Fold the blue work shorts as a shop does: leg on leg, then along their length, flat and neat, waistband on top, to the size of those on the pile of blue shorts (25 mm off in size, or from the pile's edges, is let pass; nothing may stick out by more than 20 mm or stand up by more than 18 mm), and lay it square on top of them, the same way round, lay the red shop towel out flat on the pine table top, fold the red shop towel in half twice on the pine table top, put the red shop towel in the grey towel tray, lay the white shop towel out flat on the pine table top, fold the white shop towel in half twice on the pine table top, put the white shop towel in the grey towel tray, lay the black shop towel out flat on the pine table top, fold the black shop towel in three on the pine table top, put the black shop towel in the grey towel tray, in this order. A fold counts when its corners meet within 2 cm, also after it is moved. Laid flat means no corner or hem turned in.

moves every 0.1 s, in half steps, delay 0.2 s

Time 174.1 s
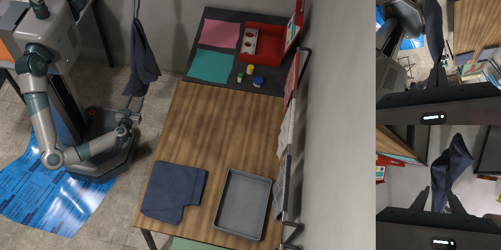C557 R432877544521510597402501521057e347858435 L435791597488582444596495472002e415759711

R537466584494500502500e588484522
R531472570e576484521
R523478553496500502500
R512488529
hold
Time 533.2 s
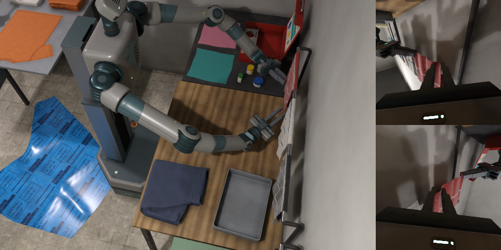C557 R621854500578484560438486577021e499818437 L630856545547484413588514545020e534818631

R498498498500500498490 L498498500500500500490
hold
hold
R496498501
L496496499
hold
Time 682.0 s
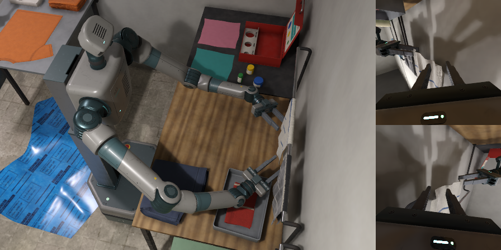C557 R606856429579489561439491578050e479822373 L615855474547484413588513545049e503865561

hold
hold
R496496503
R496496503500500500490 L496498503500500500490
hold
hold
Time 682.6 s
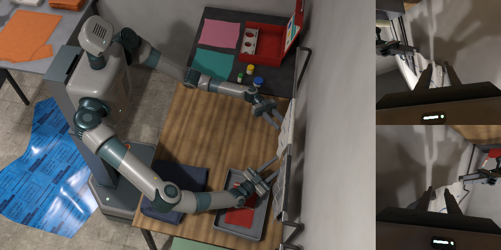C557 R606856429579489561438491578030e479822373 L615855474547484413588513545030e503865561

hold
R496498501498500500490 L498496502500500500490
hold
hold
hold
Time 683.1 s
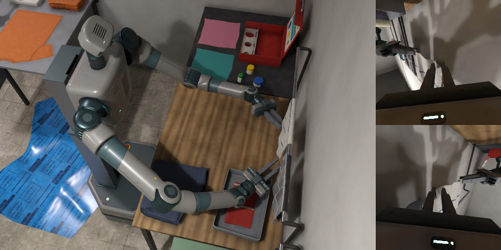C557 R606856429579490561438491578020e479821373 L615855474547484413588514545020e503865561

R498498502500500500490 L498498500500500498490
hold
hold
hold
hold
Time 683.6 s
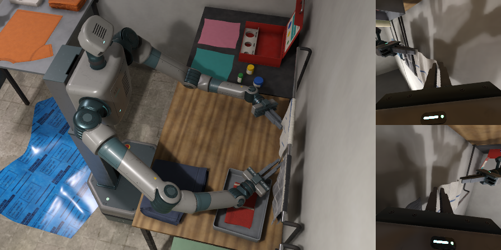C557 R606856429579490561438491578010e479821373 L615855474547484413588513545010e503865561

R496496503500500498495 L496496501500500500495
R496496503500500498495 L496496501500500500495
hold
hold
L498498502
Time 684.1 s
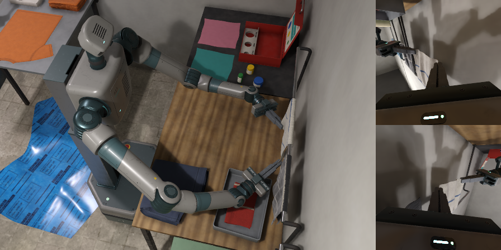C557 R606856429579489561438492578002e479821373 L615855474547484413588513545002e503865561

hold
hold
hold
hold
hold
hold
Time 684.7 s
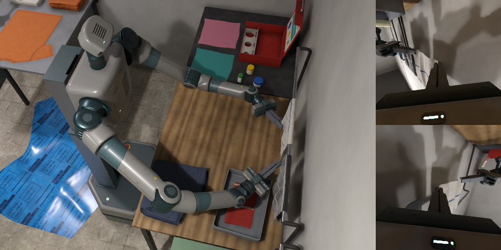C557 R606856429579489561438492578002e479821373 L615855474547484413588513545002e503865561

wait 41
R482496504503506504500 L482496504501494506500
R467492506505510509500 L467492508499490510500
R443486512508518513500 L446486515500484516500
R429478513508520517500 L434478517500480518500
R433478515506516515500 L439476514500482516500
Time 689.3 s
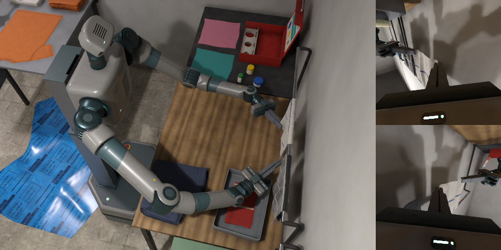C557 R604856429581491558442488580002e474823368 L613855475550486415586516548002e499868567

R449480513504510512500 L451480510500488512500
R465484511503508508500e466526484 L466482504499492510500
R473488510503506506500e475524491 L474486505499494508500
R473484510503506504500e481514490 L471478498497496506500
R471482508503506504500 L468482502499496506500
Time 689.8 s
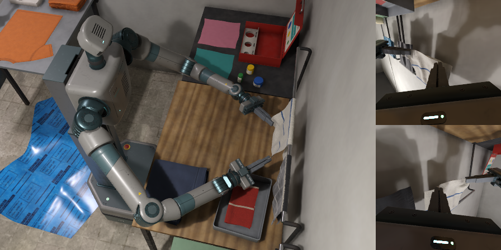C557 R593852431587497548452480585002e462830360 L603851477560492421578524557002e500861589

R465476511505508505500 L463478507499492508500
R457474512505512509500 L460480517502488512500
R449470513506514511500 L452480518500486516500
R441468514506514517500 L446474519503484520500
R437464512507514521500 L438468516505486524500
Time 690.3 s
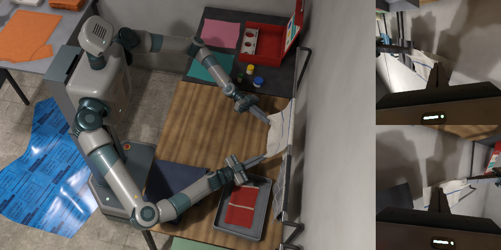C557 R587848433590499543458475587002e459824355 L596847478565495424573530561002e510837603

R433458513506512528500 L433460515508490529500
R431454513504508534500 L432456517510494533500
R429450513505504536500 L432450517511498535500
R429446513505500538500 L431446515511500535500
R431442513505500538500 L431442515511500535500
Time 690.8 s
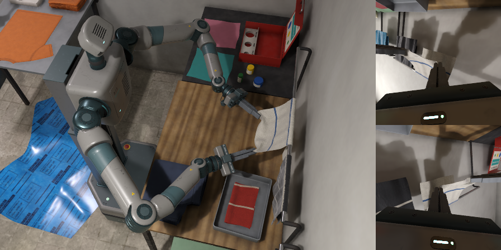C557 R574840436593513535471466589002e458804349 L584840481571510430561540568002e514815610

R433436515505500538500 L433438513511500535500
R437434512505500536500 L435434515511500535500
R439432512503500536500e483352510 L439430514513500535500
R445430511503500536500e481344521 L443428513513500537500
R449426513503500538500e478336533 L449426511511500537500
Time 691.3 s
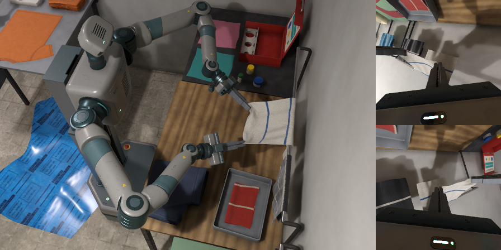C557 R560828438587535536481456588002e455777347 L571828484566532432550548572002e515790614

R455426510505500540500e469332542 L455424510511500537500
R461422509507498539500e463324557 L461420507509502537500
R469428506506498533500 L467426506508502531500
R476438505505498526500 L474442505505502526500
R482452504504498518500 L480456503505502520500
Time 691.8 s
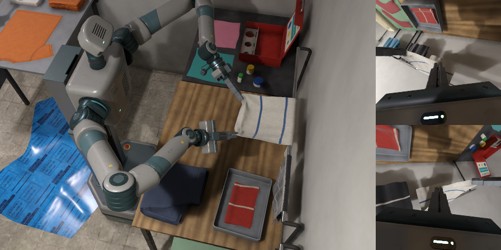C557 R551814441574555538493450586002e448743355 L562813487555552435538554575002e511763614

R486460504504498516500e479396569 L486462502502502518500
R488462502504500516500e479408569 L486462502502502516500
R490458499504500514500e482436549 L486460502502502516500
R488456502504500514500e485478512 L484458504504502514500
R487458506504500516500e495520476 L486456502504502514500
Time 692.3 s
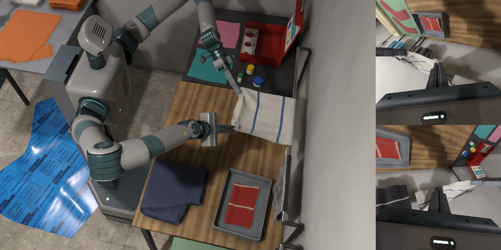C557 R548804441565563541498447585002e442722368 L558804487546561436531557576002e507753613

R485460506504498518500e502546457 L486458500504504516500
R484452504505498520500e510562450 L488448500503504520500
R484434502507496523500e512562456 L486434502503504524500
R482418502508496527500e519546473 L484416504504504528500e497470478
R482408502508494531500e524524495 L482408504506504529500e502468469
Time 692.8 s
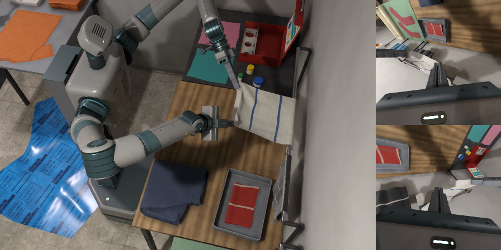C557 R546795442558569543504445583002e441728362 L556795488537568436526558577002e505747612

R484414504508494527500e525506509 L484414502506504528500e506472467
R491430505507496523500e524498515 L488432500503504524500e508480469
R495456505e520498514 L494456501502502516500
R496476503503498508500e513500508 L496476501501502508500
hold
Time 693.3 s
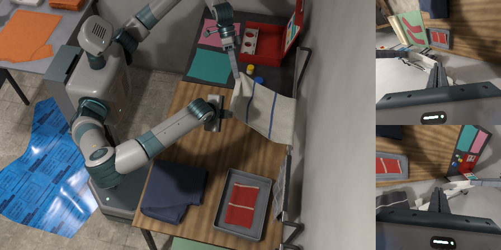C557 R544779442542577549513442580002e444731362 L554779488522575438516560579002e505741606

R496496501
hold
hold
hold
L498500500
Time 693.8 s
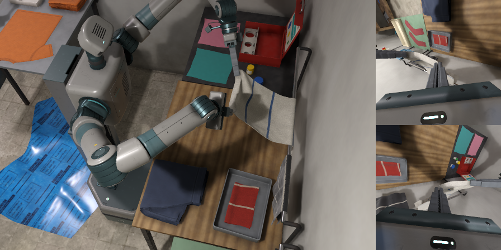C557 R543777442540577550513442580002e445730362 L554777488520576438516560579002e505741606

L498500500
R498500500 L498500500
L498500500
hold
R498498500
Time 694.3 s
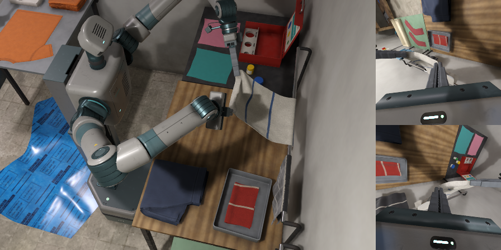C557 R544777442540577550513442580002e445731362 L554777488520576438516560579002e505741606

hold
hold
hold
hold
B492501500
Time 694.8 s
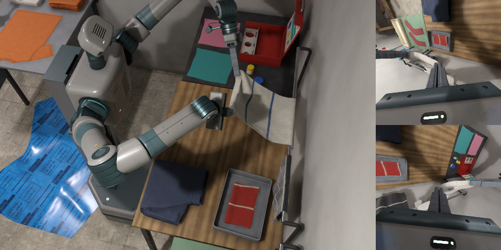C557 R544777442540577550513442580002e445731362 L554777488520576438516560579002e505741606

B478504499
B462507498
B451509498
B446509498
B449508498
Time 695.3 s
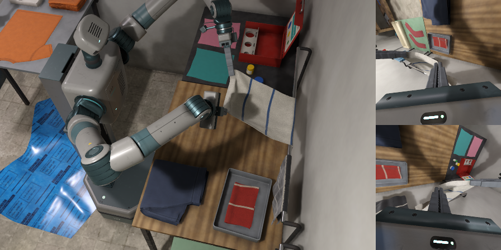C557 R528777447540577550513441580002e431730367 L538777493520576438516560579002e493741611

B460506498
B477504499
B493504500
B501513500
B502528500
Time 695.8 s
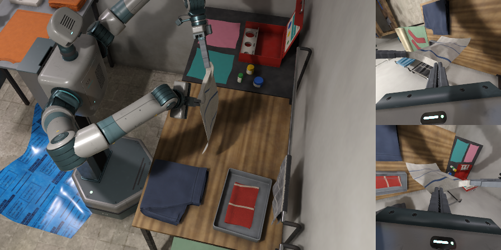C557 R514777453541577549514442580002e416731374 L525777499520576438516560579002e478741616

B501543500
B500554500
B499560500
B499561500
B499556500
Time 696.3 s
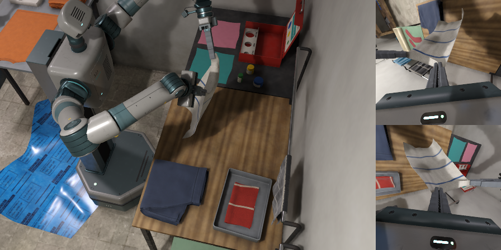C557 R519777475541577549514442580002e420730395 L530777521520576438517560578002e482741639

B500547500
B500533500
B501517500
hold
hold
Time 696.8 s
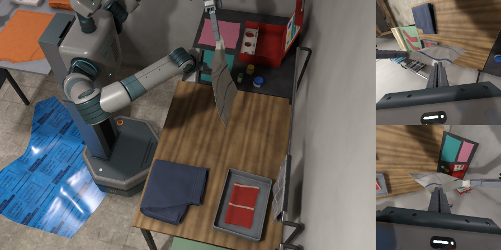C557 R525777496540577549514442580002e425731415 L535777542519576438516560578002e487741658

hold
hold
hold
hold
hold
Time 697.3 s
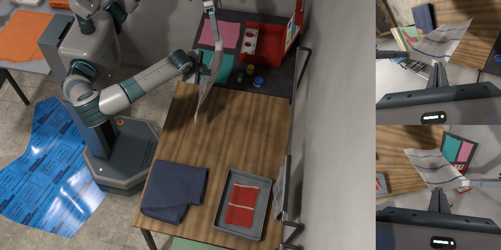C557 R524777494541577549514441580002e425731415 L535777540519576438516560579002e487741658

hold
hold
hold
hold
hold
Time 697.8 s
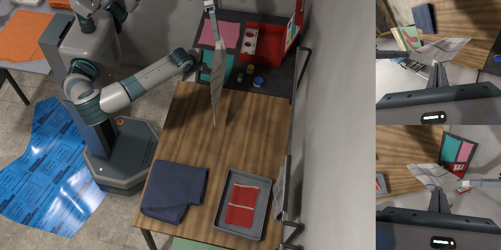C557 R524777494541577549514442580002e425731416 L535777540519576438517560579002e487741659

hold
hold
hold
hold
hold
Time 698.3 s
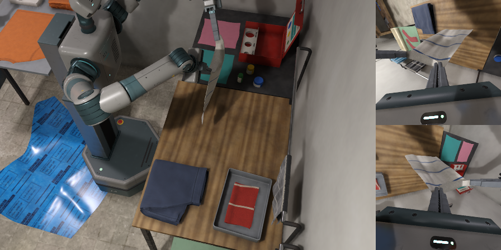C557 R524777494541577549514442580002e425731416 L535777540519576438516560579002e487741659

hold
hold
hold
hold
hold
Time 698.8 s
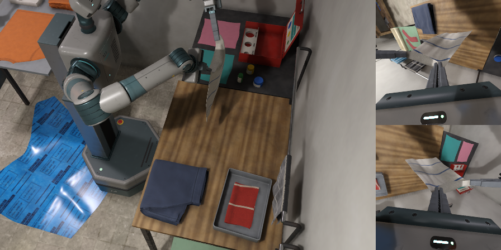C557 R524777494541577549514442580002e425731416 L535777540519576438516560579002e487741659

hold
hold
hold
hold
hold
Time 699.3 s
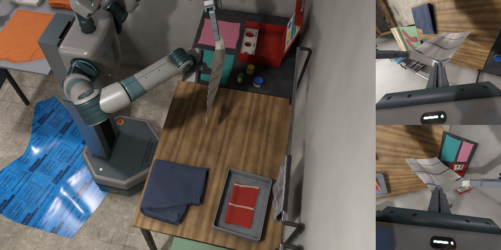C557 R524777494541577549514442580002e425731416 L535777540519576438516560579002e487741659

hold
hold
hold
hold
hold
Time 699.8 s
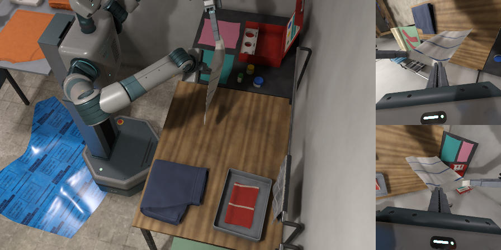C557 R524777494541577549514442580002e425731416 L535777540519576438516560579002e487741659

hold
hold
hold
hold
hold
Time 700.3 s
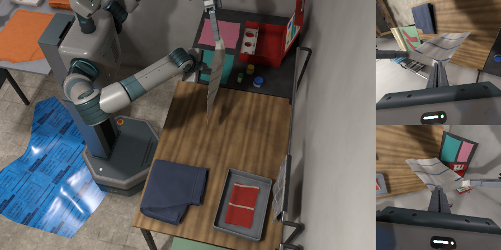C557 R524777494541577549514442580002e425731416 L535777540519576438516560579002e487741659

hold
hold
hold
R510502501 L510502501
R526504500500500498500 L526504500500500498500
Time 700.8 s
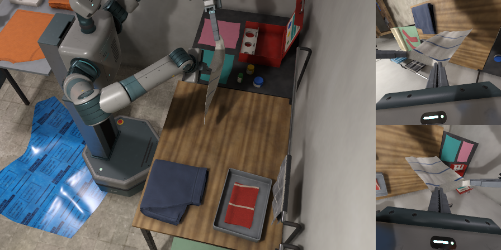C557 R524777494541577549514442580002e425731416 L535777540519576438516560579002e487741659

R546510500499500496500 L546510500499500496500
R563516499e549514521 L561514500
R570518498499500494500e554516525 L568520498499498494500
R575520500499500494500e556516528 L573520500497498494500
R572520498499500492500 L571522500497498494500
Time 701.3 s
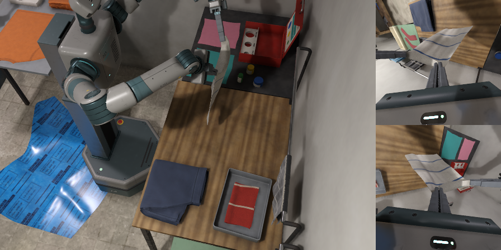C557 R534780494542576549513442580002e432733418 L544779540521576438518560578002e491744656

R570522498 L571520500497498494500e525522474
R570522498499500494500 L570524498499498494500e526522470
R570524498497500494500 L570524498499498492500e526522470
R570526498497500492500 L570528496e528528470
R570528498499500492500 L568528498497500492500e526530472
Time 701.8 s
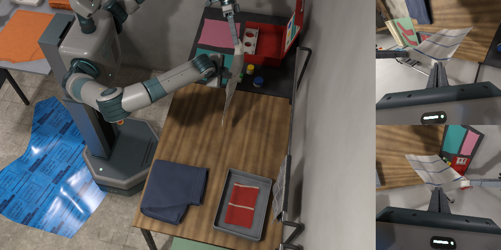C557 R549784494544575549510442581002e443737423 L560785540524574437519560578002e495749651

R568530498 L566530499
R568532497499502496500 L566532497
R566534497499502496500 L566534497499498496500
R566536497e558556528 L564536497
R564540495499500496500 L562540497499498496500
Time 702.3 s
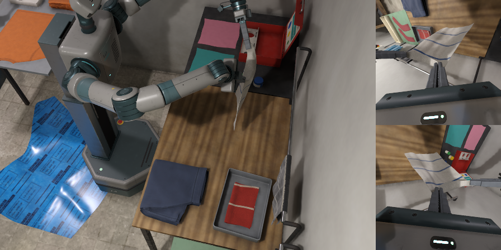C557 R564791493547574548508442581002e453744429 L574791539526572436521560577002e501755646

R560542496499500496500 L560542498499500496500
R558544496 L560544496499500496500
R554544498499502496500 L556544496499500496500e524538456
R546538498499502496500 L546538498
R534530497 L534530497
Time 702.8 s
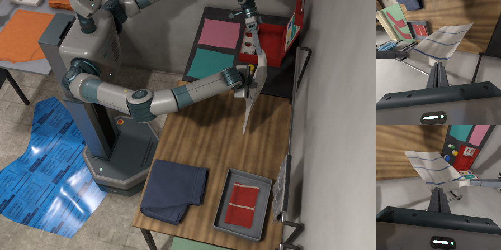C557 R578800493548574548507442581002e463755434 L588800538528572436522560577002e506763639

R518516498 L518516499
L506506499500498498500
hold
hold
L496496501
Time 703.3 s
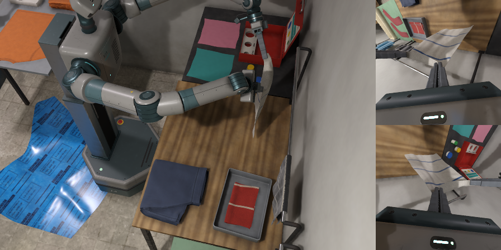C557 R583804492549573548507442581002e466759437 L593805538529571436523560577002e507765636

hold
hold
hold
R494496499 L496496499
hold
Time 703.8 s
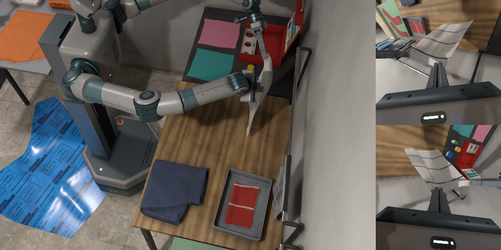C557 R583805492549573547507442581002e467759437 L593805538529571436522560577002e507765636

L496496499
hold
hold
hold
hold
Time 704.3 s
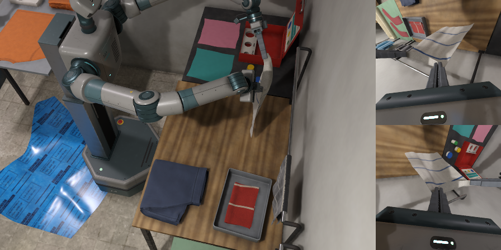C557 R582804492549573547507442581002e466758437 L592804538529571436522560577002e507765636

R492510501 L490508501500500502500
R484522504500500502500e504508499 L482522502
R471540506501500504500e496510488 L471538506501500504500
R459548510501500506500e491510481 L459548508501500504500
R449552509501500506500e486512474 L451552511501500506500
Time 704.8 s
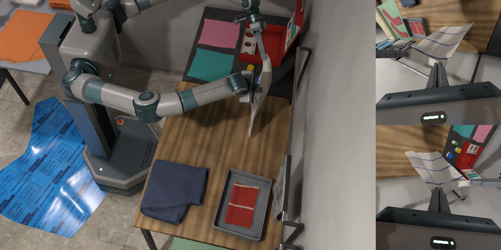C557 R581808493549573548507442581002e466759435 L591807538528572436522560577002e507766637

R445552510501500508500e484512474 L445552512501500508500
R441550512503498508500e485508476 L441550512503500510500
R439548513503498510500e485510476 L439548513503502510500
R437544513503500508500 L437546513501502508500
R435544513501500508500 L435546513501502508500e490508530
